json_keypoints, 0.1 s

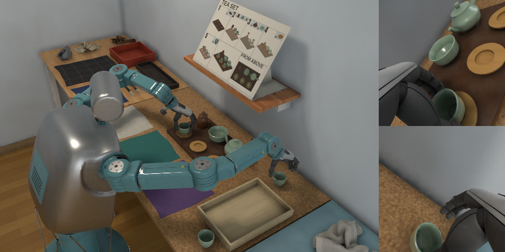R 776 -454 72, 0 0 -100, 98 -17 0, 84, tips 15 -3 125, 21 96 125, 4 96 125. L 610 30 64, 0 1 -100, -91 42 0, 49, tips 15 -12 124, 21 -77 125, 4 -76 125. Base. Camera -155 -1162 1098, 45 67 -59, 84 -55 1
{"right": {"points": [775.7, -454.3, 191.7, 724.6, -445.1, 71.7, 827.1, -463.2, 71.7], "thumb": [15.1, -2.9, 124.5], "index": [21.0, 96.0, 125.3], "middle": [4.1, 96.3, 125.1]}, "left": {"points": [609.9, 28.8, 184.1, 579.0, 44.2, 64.1, 641.6, 15.0, 64.1], "thumb": [15.2, -12.5, 124.0], "index": [21.2, -76.6, 125.3], "middle": [4.4, -76.4, 124.7]}, "base": [0.0, 0.0, 0.000]}

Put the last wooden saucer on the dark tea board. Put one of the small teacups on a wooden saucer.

{"right": {"points": [775.7, -454.3, 183.7, 724.9, -445.1, 63.7, 826.8, -463.2, 63.7], "thumb": [15.1, -3.9, 124.5], "index": [21.0, 95.2, 125.2], "middle": [4.1, 95.6, 125.1]}, "left": {"points": [609.9, 28.7, 184.0, 578.0, 44.6, 64.0, 642.6, 14.4, 64.0], "thumb": [15.1, -12.0, 124.0], "index": [21.3, -78.6, 125.3], "middle": [4.4, -78.4, 124.7]}, "base": [0.1, -0.1, 0.000]}
